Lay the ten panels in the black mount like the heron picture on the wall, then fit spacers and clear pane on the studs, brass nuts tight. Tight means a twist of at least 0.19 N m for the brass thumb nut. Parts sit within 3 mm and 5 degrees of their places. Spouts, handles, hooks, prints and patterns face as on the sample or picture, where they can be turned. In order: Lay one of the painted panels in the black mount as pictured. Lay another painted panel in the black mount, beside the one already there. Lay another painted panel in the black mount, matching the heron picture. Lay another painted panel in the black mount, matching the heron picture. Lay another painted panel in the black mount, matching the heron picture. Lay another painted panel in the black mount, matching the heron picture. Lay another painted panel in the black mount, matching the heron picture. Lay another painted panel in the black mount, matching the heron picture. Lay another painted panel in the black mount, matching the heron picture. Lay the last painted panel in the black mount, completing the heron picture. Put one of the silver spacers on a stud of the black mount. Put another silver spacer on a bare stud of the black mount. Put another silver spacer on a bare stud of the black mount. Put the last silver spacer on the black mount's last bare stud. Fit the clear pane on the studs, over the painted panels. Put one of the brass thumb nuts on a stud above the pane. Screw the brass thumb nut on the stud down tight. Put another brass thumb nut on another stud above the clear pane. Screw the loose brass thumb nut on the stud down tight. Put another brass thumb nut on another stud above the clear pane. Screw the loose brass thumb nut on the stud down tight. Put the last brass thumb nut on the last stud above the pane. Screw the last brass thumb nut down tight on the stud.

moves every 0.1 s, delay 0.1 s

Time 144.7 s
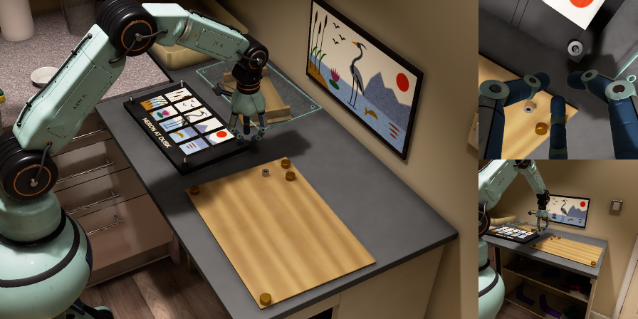C540 R506776599500600500583500556024t500481646i518510646m483510646e441673560

R528507453499490500500t500499500
R521511464500493500500
R511514480500496500500
R503513493
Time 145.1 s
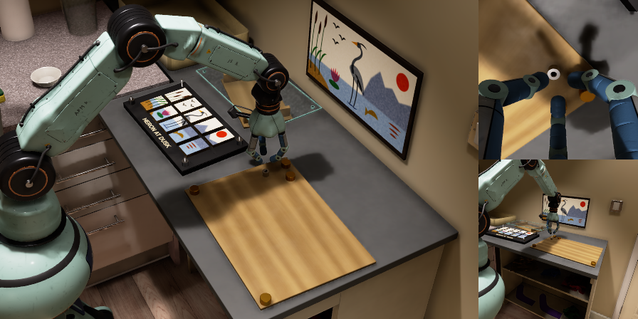C540 R517780581499600500575500566024t500480646i518510646m483510646e447675552

R501507499
hold
hold
hold
R499507501
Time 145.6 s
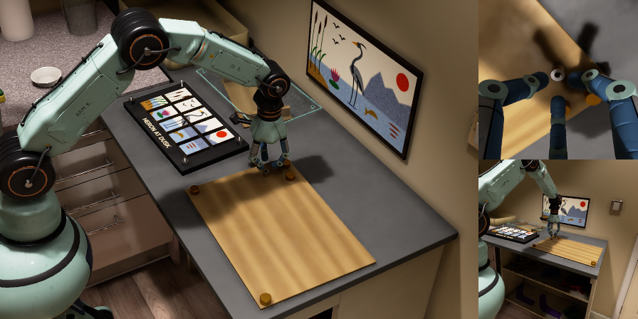C540 R517781581500600500575500566024t500480646i518510646m483510646e448676552

R498514500500500499500
R498517500
R499516500
R500510500
